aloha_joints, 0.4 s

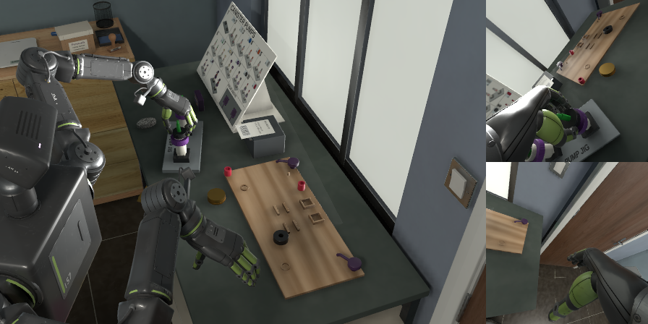R joints 107 19 -76 110 -106 103 -93, 425 -1 282, 0 0 -100, 100 0 0, 96, tips 15 -12 123, 21 106 124, 4 106 125, -13 107 122, -28 104 102. L joints 60 136 -87 102 137 -40 -51, 168 627 126, -1 0 -100, -100 -7 1, 35, tips 16 -22 124, 21 -73 126, 4 -72 125, -12 -66 122, -28 -68 109. Torso joints 418. Base. Camera 565 -705 1183, -11 75 -65, 99 15 0
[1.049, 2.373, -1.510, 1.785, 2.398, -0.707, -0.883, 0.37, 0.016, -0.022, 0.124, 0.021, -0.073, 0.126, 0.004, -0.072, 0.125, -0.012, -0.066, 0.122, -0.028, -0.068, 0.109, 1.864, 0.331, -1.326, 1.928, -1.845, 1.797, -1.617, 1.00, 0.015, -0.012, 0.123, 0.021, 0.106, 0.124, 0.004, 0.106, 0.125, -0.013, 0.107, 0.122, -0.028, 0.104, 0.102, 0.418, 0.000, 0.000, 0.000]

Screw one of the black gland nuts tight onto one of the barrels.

[1.236, 2.133, -1.483, 1.423, 2.421, -1.361, -1.562, 0.21, 0.016, -0.038, 0.120, 0.020, -0.061, 0.123, 0.004, -0.066, 0.124, -0.012, -0.066, 0.122, -0.028, -0.068, 0.109, 1.864, 0.333, -1.326, 1.929, -1.844, 1.797, -1.617, 1.00, 0.015, -0.012, 0.123, 0.021, 0.106, 0.124, 0.004, 0.106, 0.125, -0.013, 0.107, 0.122, -0.028, 0.104, 0.102, 0.417, 0.000, 0.000, 0.000]
